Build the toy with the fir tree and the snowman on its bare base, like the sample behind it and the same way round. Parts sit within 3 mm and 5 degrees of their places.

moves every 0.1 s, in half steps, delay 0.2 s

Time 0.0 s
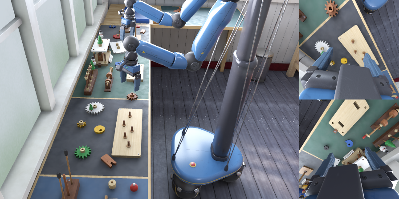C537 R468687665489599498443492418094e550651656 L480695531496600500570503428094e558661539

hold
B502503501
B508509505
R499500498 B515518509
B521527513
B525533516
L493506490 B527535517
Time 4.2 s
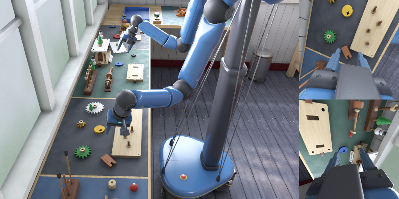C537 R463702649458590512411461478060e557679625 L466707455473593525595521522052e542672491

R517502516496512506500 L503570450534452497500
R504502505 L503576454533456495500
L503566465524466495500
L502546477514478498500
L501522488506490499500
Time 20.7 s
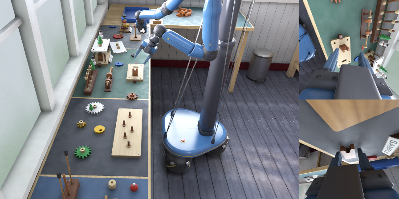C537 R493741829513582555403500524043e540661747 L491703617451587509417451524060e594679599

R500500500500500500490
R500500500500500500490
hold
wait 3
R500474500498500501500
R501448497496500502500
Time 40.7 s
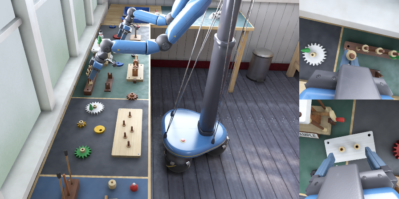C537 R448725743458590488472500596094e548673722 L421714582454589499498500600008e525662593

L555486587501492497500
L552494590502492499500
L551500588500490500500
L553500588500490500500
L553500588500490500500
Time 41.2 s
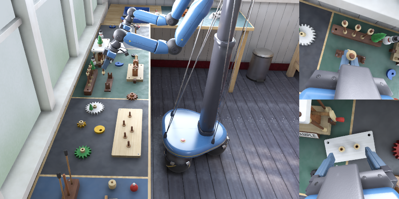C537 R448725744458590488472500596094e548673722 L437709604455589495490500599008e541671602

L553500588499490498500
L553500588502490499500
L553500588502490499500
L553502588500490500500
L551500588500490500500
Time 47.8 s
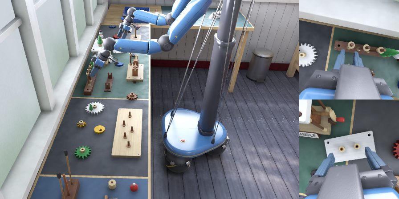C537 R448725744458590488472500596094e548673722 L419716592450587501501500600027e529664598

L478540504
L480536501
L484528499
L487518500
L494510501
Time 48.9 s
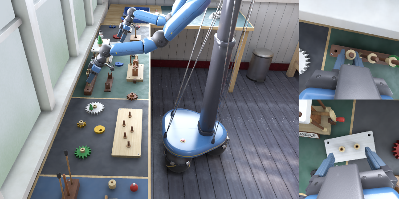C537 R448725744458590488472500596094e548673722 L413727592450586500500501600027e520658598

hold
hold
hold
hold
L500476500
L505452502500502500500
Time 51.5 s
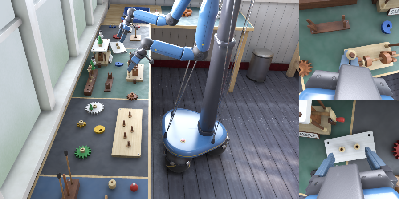C537 R448725743458590488472500596094e548673722 L474723621453587517534500594008e581680602

L501512502
L500510500
L500510500
L500512500
L500518500
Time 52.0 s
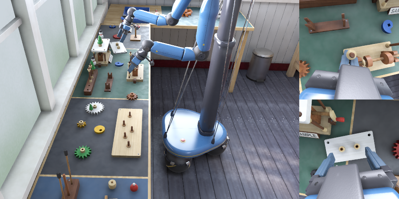C537 R448725744458590488472500596094e548673722 L474725622452586517534500594008e582680602

L502522499
L502514499
hold
hold
L501500502500500500510
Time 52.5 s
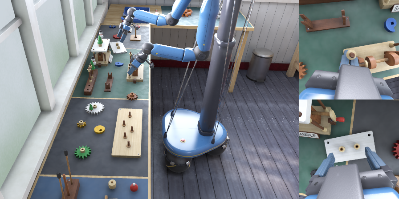C537 R448725744458590488472500596094e548673722 L474730622451586518534500594008e582680602

hold
hold
hold
hold
hold
L505488497
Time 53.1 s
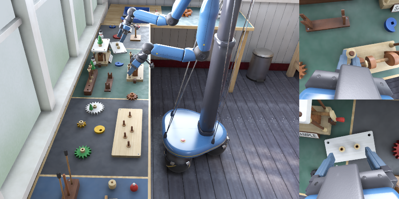C537 R448725743458590488472500596094e548673722 L474730622451586517534500594018e582680602

L518466491
L530444488
L537428484499496498500
L513424481501492497509
L468432480501490497500
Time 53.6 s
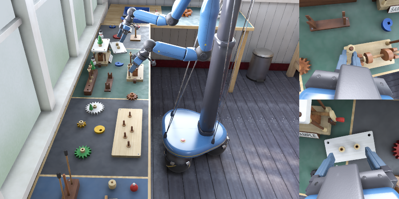C537 R448725744458590488472500596094e548673722 L478723620451586518534500594018e586680601

L431446480498488496500
L412464478498488496500
L406478476500486496500
L406488476498486496500
L407494478499486498500
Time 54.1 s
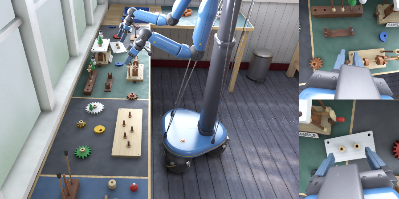C537 R448725744458590488472500596094e548673722 L468706615452587513525500597027e572679602

L407498478499484498500
L407504478499484498500
L406512479499486498500
L410526479500488500500
L418540482500488500500
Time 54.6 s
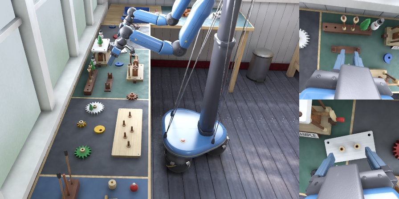C537 R448725744458590488472500596094e548673722 L442705608454588506511500599027e546673603

L432542484498490501500
L452534488498494501500
L472522493
L490510498
L500502500
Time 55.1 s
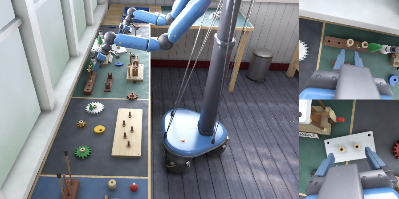C537 R448725743458590488472500596094e548673722 L421715604455589501501500600027e528664602

hold
hold
L492518502500498500500
L481536502
L479540501
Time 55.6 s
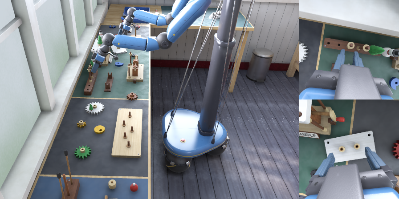C537 R448725744458590488472500596094e548673722 L420716603454589500501500600027e526663602

L480536501
L485528501
L491520500
L497510499
hold
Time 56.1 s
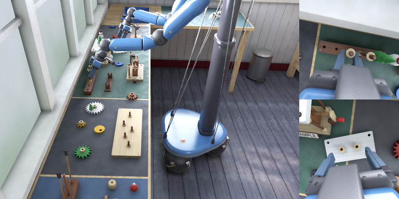C537 R448725744458590488472500596094e548673722 L414726604454589500500500600027e520657603

hold
L500500500500500500473
hold
hold
hold
hold
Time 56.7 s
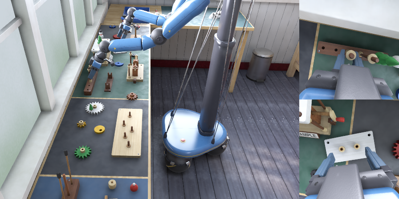C537 R448725744458590488472500596094e548673722 L414727604454589500500500600021e518656603

hold
hold
hold
L500476500
L504452500499502498500
L529444500499510498500
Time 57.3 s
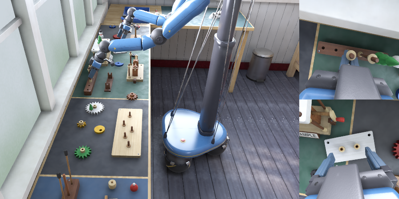C537 R448725744458590488472500596094e548673722 L414727604454589500500500600008e518656603

L555444503501516497500
L580458504500520496500
L596472507498524496500
L605484510501528497500
L605488510501530497500
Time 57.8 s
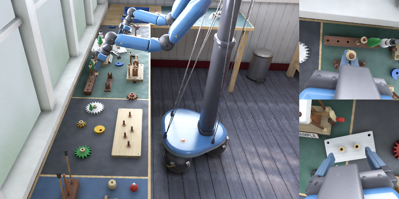C537 R448725744458590488472500596094e548673722 L427713604457590505513501599008e530665602

L604492512500532496500
L603494517501534497500
L604496519500534500500
L605498520500532500500
L604498523502532499500
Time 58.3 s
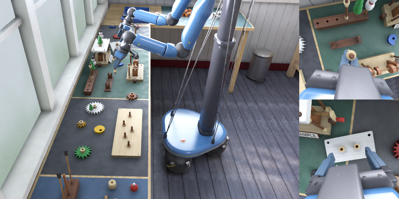C537 R448725744458590488472500596094e548673722 L456710608461590518542500591008e554676601

L603500526502532499500
L603502526503530501500
L599506526503528501500
L574530533503526501500
L545558538503522501500
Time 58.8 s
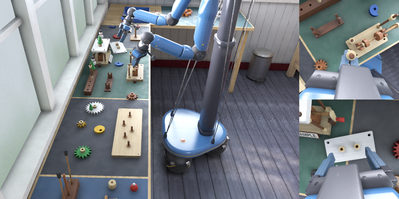C537 R448725744458590488472500596094e548673722 L484709614467590529566500575008e578680602

L521562525501514502500
L508550512501508502500
L500528504
L500510500
hold
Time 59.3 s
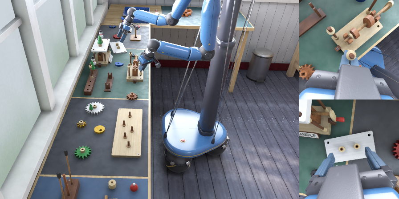C537 R448725744458590488472500596094e548673722 L493722621471589535577500564008e590679602

hold
L500506500
L500512500502500499500
L500512500
L500510500
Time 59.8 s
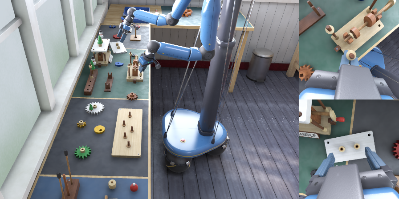C537 R448725744458590488472500596094e548673722 L493724621471589535577500564008e590679602

L500510500
L500512500
L500516500
L500520500
L502514499
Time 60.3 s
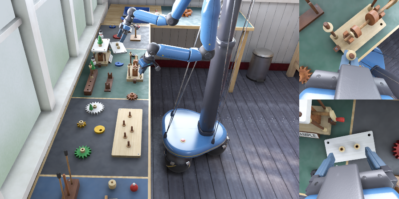C537 R448725744458590488472500596094e548673722 L493727621471589535577499564008e590679602

hold
hold
L500500500500500500510
hold
hold
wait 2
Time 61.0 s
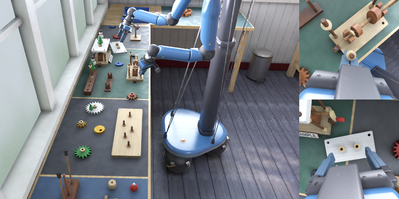C537 R448725744458590488472500596094e548673722 L493730621470589536577500564008e590679602

L500500500
L502496499
L507476492
L514454482
L510434475500494500500
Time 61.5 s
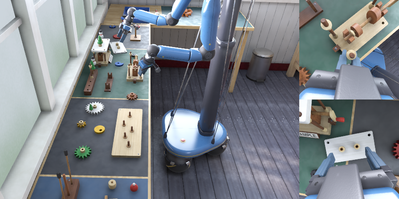C537 R448725744458590488472500596094e548673722 L493729620471589536577499564018e590679602

L497422475499488498509
L465426483497482499500
L433438494497478499500
L413452499499474498500
L405464501499472498500
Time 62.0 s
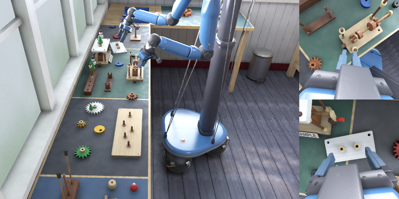C537 R448725743458590488472500596094e548673722 L490710615467589531569500572020e588679603

L404480499497470499500
L402492498498468501500
L402498498501468502500
L400498499500466504500
L400500499500466504500
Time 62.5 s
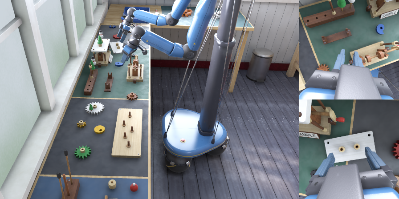C537 R448725744458590488472500596094e548673722 L463704615461590520546500589027e564678602

L400502499500468504500
L399508497500470504500
L402516498503472505500
L411532499503474505500
L424544499501478506500
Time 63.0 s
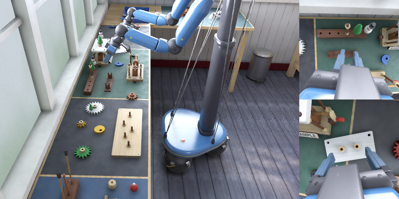C537 R448725744458590488472500596094e548673722 L435705615454588507517501599027e542672604

L448546498500484504500
L471540499501490502500
L488524499501496502500
hold
hold
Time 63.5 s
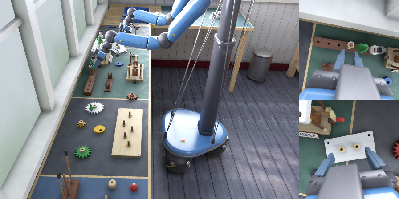C537 R448725744458590488472500596094e548673722 L420716615451587501501500600027e528664607

hold
L492518502
L481536502499498503500
L477540502
L479536501500500500500
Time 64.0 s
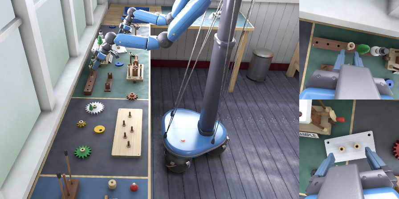C537 R448725744458590488472500596094e548673722 L418719615450587501501500600027e528664607

L483528502
L489520501
L496510500
hold
hold
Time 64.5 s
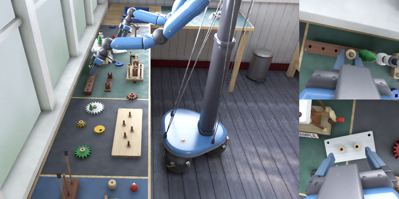C537 R448725744458590488472500596094e548673722 L413727615450586500500500600027e521658607

L502498499500500500473
L500500500
L500500500
hold
hold
hold
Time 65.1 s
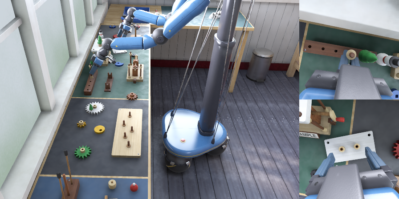C537 R448725744458590488472500596094e548673722 L413727615450586500500500600009e521658607

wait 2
L500476500
L504452500500502500500
L529442501499506498500
L558440501499510498500
L580444504499514498500
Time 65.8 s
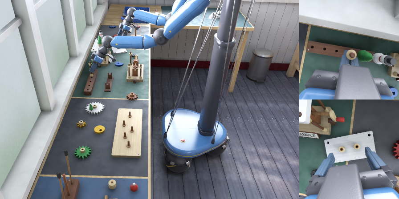C537 R448725744458590488472500596094e548673722 L414722615450586500501500600008e522659607

L589450510499516498500
L594452515499516498500
L594454519501518497500
L593460528501520497500
L594466535499520498500
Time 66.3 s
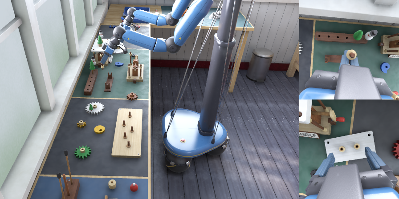C537 R448725743458590488472500596094e548673722 L435707617451587506514501599008e541671606

L594476544499520498500
L591486552501520497500
L590494559502522499500
L590498563502522499500
L588502564500522500500
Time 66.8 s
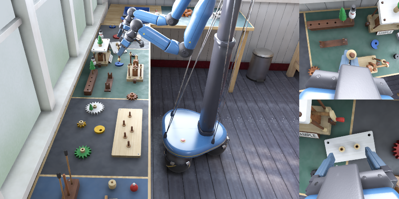C537 R448725744458590488472500596094e548673722 L461698628454588515532501595008e560678605

L586502563500520500500
L585506566502520499500
L579516568503520501500
L558538570503518501500
L536562569503516501500
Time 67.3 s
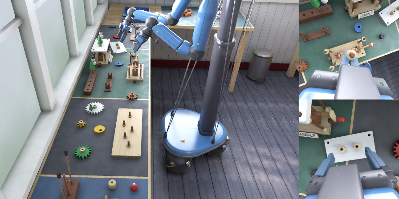C537 R448725744458590488472500596094e548673722 L485698645458588524550500587008e577680603

L514580566501516502500
L499584558501514502500
L493572537503510501500
L496556515
L499530503500502500500
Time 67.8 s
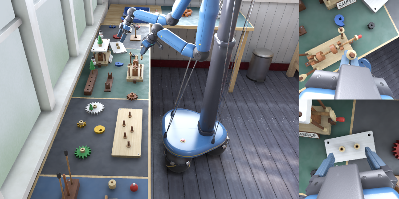C537 R448725744458590488472500596094e548673722 L494715663461587531563501578008e581680601

hold
L500500500
hold
hold
L500500500
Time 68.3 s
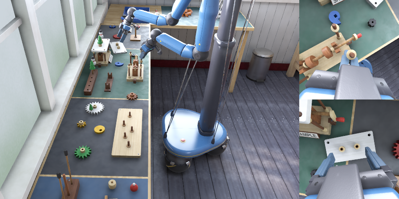C537 R448725743458590488472500596094e548673722 L493723665462586532565500576008e581680601

L500504500
L503510501
L503512501503500501500
L500512500
L500510500
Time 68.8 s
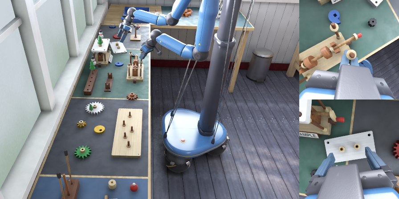C537 R448725744458590488472500596094e548673722 L493724665461586532565500576008e581680601

L500510500
L500514500
L500520500
L500518500
hold
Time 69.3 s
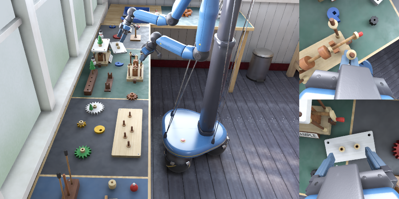C537 R448725743458590488472500596094e548673722 L493728665461586533565500576008e582680600

hold
L500502500500500500510
R502498499 L502498499
L511478490
L522452481
L530430470497496499500
